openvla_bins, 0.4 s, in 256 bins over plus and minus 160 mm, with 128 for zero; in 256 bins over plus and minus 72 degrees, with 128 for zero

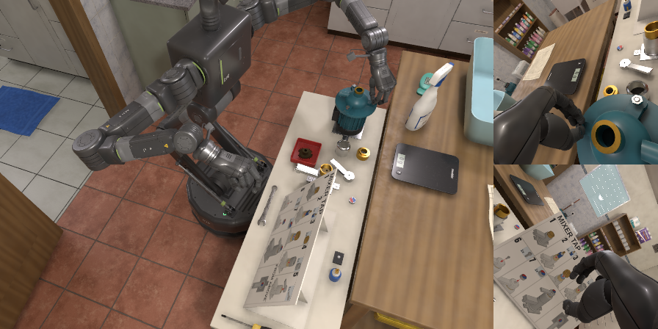R -1 68 1053, 29 82 49, 93 -11 -36, 35, tips 15 22 125, 24 72 126, 6 72 125, -10 40 66, -21 39 60. L 480 -243 1361, 5 56 83, -39 -75 53, 3, tips 16 -38 124, 23 -53 125, 7 -58 124, -10 -42 58, -22 -41 53. Base. Camera 1976, -4 -57 -82

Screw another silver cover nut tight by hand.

128 128 128 128 128 128 95 128 128 128 128 128 128 128 128 128 128 128 128 128 128 128 128 128 129 129 149 160 0 129 127 128 128 128 128 128 128 128 128 128 128 128 128 128 128 128 128
